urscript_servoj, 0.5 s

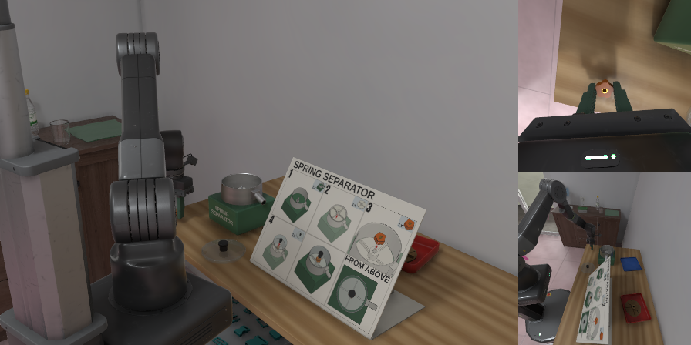R joints -48 64 72 0 43 -140, 503 388 33, 1 1 -100, 13 -99 -1, 28. Torso joints 539. Base. Camera -568 -758 777, 74 57 -37, 61 -79 0
servoj([-0.8298, 1.1218, 1.2517, -0.0006, 0.7560, -2.4433])
rq_move(191)
set_torso([0.539])
set_base([0.000, 0.000, 0.0000])

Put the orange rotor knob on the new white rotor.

servoj([-0.7618, 0.9164, 1.3159, -0.0009, 0.9047, -2.6099])
rq_move(255)
set_base([0.000, 0.000, -0.0001])
